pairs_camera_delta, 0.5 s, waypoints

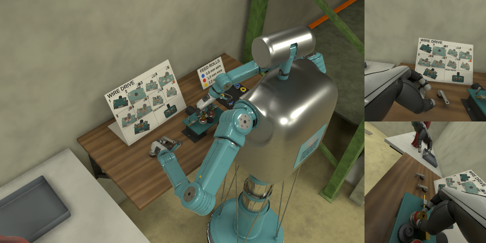R 111 -27 1871, 1 68 73, -95 24 -21, 7, tips 15 32 124, 15 64 125, 7 43 71. L -75 114 1675, 34 -3 94, 89 34 -32, 22, tips 15 -29 125, 24 -66 126, 6 -65 126. Base. Camera 1461, 0 -68 -73

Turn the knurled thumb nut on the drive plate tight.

R: position x=-1 y=-1 z=+0 rotation rx=+0.3 ry=+21.1 rz=+23.6 grip=-7 thumb thumb_x=+4 thumb_y=+30 thumb_z=-13 index index_x=+6 index_y=-30 index_z=-13 middle middle_x=+0 middle_y=+0 middle_z=-5 | L: position x=+0 y=+0 z=+0 rotation rx=+0.1 ry=+0.1 rz=+0.0 grip=+1 thumb thumb_x=+0 thumb_y=+0 thumb_z=+0 index index_x=+0 index_y=-1 index_z=+0 middle middle_x=+0 middle_y=+0 middle_z=+0 | base forward=+0 left=+0 turn_left=+0.0
